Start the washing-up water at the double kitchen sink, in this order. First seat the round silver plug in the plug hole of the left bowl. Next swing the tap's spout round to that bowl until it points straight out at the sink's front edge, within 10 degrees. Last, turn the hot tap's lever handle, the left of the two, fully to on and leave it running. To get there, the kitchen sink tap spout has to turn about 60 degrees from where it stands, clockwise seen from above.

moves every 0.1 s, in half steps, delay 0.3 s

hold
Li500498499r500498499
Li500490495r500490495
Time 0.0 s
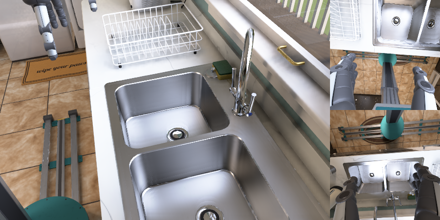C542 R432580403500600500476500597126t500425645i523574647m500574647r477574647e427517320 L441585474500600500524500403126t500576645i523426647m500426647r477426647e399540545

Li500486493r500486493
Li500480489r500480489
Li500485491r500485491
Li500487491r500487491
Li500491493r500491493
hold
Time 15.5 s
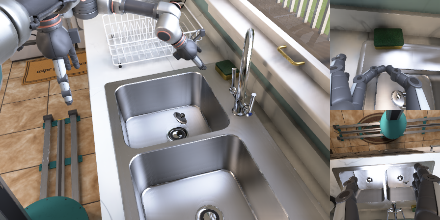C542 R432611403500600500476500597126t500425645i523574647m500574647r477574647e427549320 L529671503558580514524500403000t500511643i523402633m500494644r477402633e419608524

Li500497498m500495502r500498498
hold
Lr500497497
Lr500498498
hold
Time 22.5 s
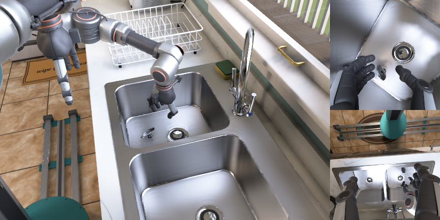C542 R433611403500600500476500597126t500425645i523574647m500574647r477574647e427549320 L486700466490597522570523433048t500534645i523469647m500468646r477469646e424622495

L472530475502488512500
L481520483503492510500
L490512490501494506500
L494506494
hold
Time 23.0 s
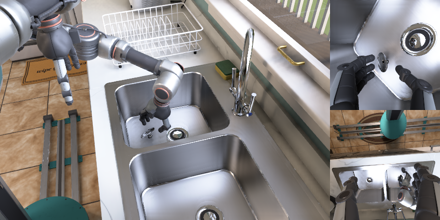C542 R433611403500600500476500597126t500425645i523574647m500574647r477574647e427549320 L477709458473594522575535444048t500534645i523468647m500468646r477468646e423630481

hold
L498506501500502500500t500497500i500503500m500502500r500503500
L497512502500504500500t500491500i500508500m500508500r500508500
L495518503500508500500t500494500i500504500m500504500r500504500
L493522504500510500500t500496499
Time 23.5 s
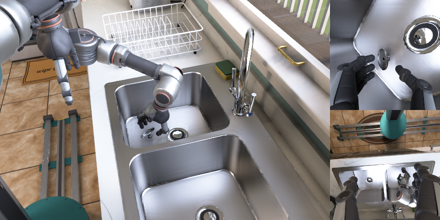C542 R433611403500600500476500597126t500425645i523574647m500574647r477574647e427549320 L476711457470593521575537445048t500534645i523468647m500468646r477469646e422631479

L493526504500510500500t500498500i500502500m500501500r500502500
L491526505500508500500t500495500i500505500m500504500r500505500
L493520504500508500500
L497514502t500496500i500505500m500504500r500505500
L498506501500502500500t500499500i500500501m500501500r500499500
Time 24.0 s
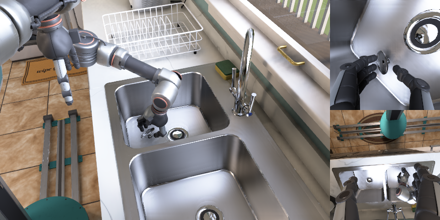C542 R433611403500600500476500597126t500425645i523574647m500574647r477574647e427549320 L474716458472593524571537439036t500527645i523474647m500474646r477474646e421634481

Lt500496499i500502500m500501500r500502500
Lt500499500m500501500
Lt500498500r500501500
Lt500495499i500503499m500502500r500502500
Lt500496500i500505500m500504500r500504500
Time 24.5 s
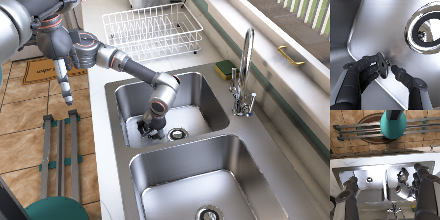C542 R433611403500600500476500597126t500425645i523574647m500574647r477574647e427549320 L473719458473593525569537437027t500522645i523479647m500477646r477479646e421634481

Lt500496500r500505500
Lt500497500i500504500m500504500r500505500
Lt500496500i500505500m500504500r500505500
Li500505500m500504500r500505500
Lt500496500i500505500m500504500r500505500
Lt500501501i500499500m500504501r500499500
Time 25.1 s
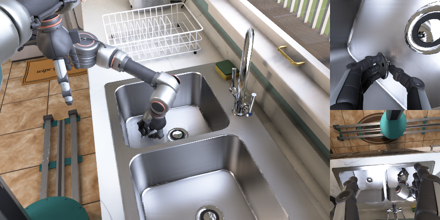C542 R433611403500600500476500597126t500425645i523574647m500574647r477574647e427549320 L473719458473593525569537437017t500517644i523484647m500482646r477485646e421634481

Lm500504501r500499500
Lm500505500
Lt500498499i500502499m500501499r500502499
Lt500494498i500504499m500502499r500504499
Lt500490496i500506498m500504498r500505498
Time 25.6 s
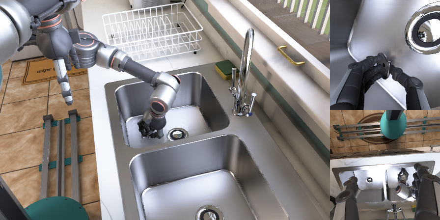C542 R433611403500600500476500597126t500425645i523574647m500574647r477574647e427549320 L473719459473593525569537437010t500515645i523486647m500487647r477486647e421634481

Lm500505498r500505499
Li500505499
Lm500505498
Lr500504498
Li500505498
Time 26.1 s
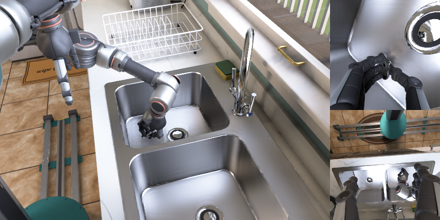C542 R432611403500600500476500597126t500425645i523574647m500574647r477574647e427549320 L473719459473593525569537437007t500513644i523488646m500488646r477489646e421634481

Lt500491497i500506498m500506498r500505498
L500500500t500488495i500507497m500507497r500507498
L498496501m500508497
L497492504t500488495i500508497
L496490505r500507497
